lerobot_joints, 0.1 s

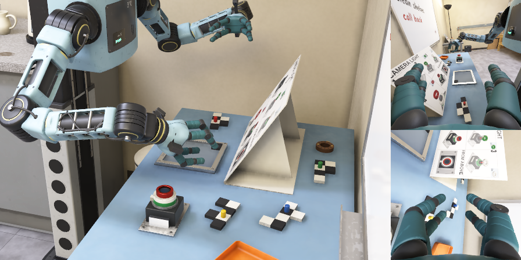R joints -10 52 19 104 100 -65 -36, 495 -343 977, 57 64 -51, 56 15 81, 36, tips 19 -26 131, 19 27 131, -19 27 131, -19 -27 131. L joints 0 42 22 104 129 -95 19, 394 261 1094, 8 -99 -11, -99 -6 -11, 112, tips 19 66 131, 19 -66 131, -19 -66 131, -19 66 131. Torso joints 712. Base. Camera 820 -1391 1568, -28 85 -44, 95 32 1
{"right_j1.pos": -10.0, "right_j2.pos": 51.7, "right_j3.pos": 19.4, "right_j4.pos": 103.7, "right_j5.pos": 99.9, "right_j6.pos": -64.7, "right_j7.pos": -35.7, "right_grip.pos": 32, "right_thumb_x.pos": 18.6, "right_thumb_y.pos": -25.6, "right_thumb_z.pos": 131.0, "right_index_x.pos": 18.6, "right_index_y.pos": 26.5, "right_index_z.pos": 131.2, "right_middle_x.pos": -18.6, "right_middle_y.pos": 26.5, "right_middle_z.pos": 131.2, "right_ring_x.pos": -18.6, "right_ring_y.pos": -26.6, "right_ring_z.pos": 131.2, "left_j1.pos": 0.3, "left_j2.pos": 42.4, "left_j3.pos": 22.1, "left_j4.pos": 104.4, "left_j5.pos": 129.0, "left_j6.pos": -94.6, "left_j7.pos": 19.1, "left_grip.pos": 100, "left_thumb_x.pos": 18.6, "left_thumb_y.pos": 66.1, "left_thumb_z.pos": 131.0, "left_index_x.pos": 18.6, "left_index_y.pos": -66.2, "left_index_z.pos": 131.0, "left_middle_x.pos": -18.6, "left_middle_y.pos": -66.1, "left_middle_z.pos": 131.0, "left_ring_x.pos": -18.6, "left_ring_y.pos": 66.1, "left_ring_z.pos": 131.0, "t1.pos": 711.7, "forward.pos": 0.0, "left.pos": 0.0, "turn_left.pos": 0.0}

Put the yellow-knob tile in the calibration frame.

{"right_j1.pos": 6.5, "right_j2.pos": 60.0, "right_j3.pos": -0.9, "right_j4.pos": 100.0, "right_j5.pos": 84.0, "right_j6.pos": -62.6, "right_j7.pos": -35.9, "right_grip.pos": 32, "right_thumb_x.pos": 18.6, "right_thumb_y.pos": -26.6, "right_thumb_z.pos": 131.1, "right_index_x.pos": 18.6, "right_index_y.pos": 25.8, "right_index_z.pos": 130.5, "right_middle_x.pos": -18.6, "right_middle_y.pos": 25.8, "right_middle_z.pos": 130.5, "right_ring_x.pos": -18.6, "right_ring_y.pos": -25.8, "right_ring_z.pos": 130.5, "left_j1.pos": 0.2, "left_j2.pos": 42.4, "left_j3.pos": 22.1, "left_j4.pos": 104.3, "left_j5.pos": 129.0, "left_j6.pos": -94.6, "left_j7.pos": 19.1, "left_grip.pos": 100, "left_thumb_x.pos": 18.6, "left_thumb_y.pos": 66.1, "left_thumb_z.pos": 131.0, "left_index_x.pos": 18.6, "left_index_y.pos": -66.2, "left_index_z.pos": 131.0, "left_middle_x.pos": -18.6, "left_middle_y.pos": -66.2, "left_middle_z.pos": 131.0, "left_ring_x.pos": -18.6, "left_ring_y.pos": 66.2, "left_ring_z.pos": 131.0, "t1.pos": 711.7, "forward.pos": 0.0, "left.pos": 0.0, "turn_left.pos": 0.0}
